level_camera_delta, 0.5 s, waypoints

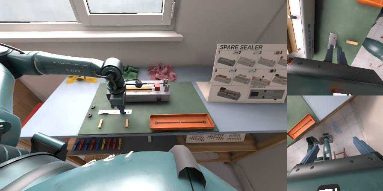R 419 133 106, -1 100 0, 95 1 -31, 110. L -100 386 298, 0 100 0, 2 0 -100, 14. Base. Head 18 45. Camera 439, 0 71 71, 100 0 0

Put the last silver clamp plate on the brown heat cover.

R499500500500500500500 L500524500500500500500 B499500500 E500500
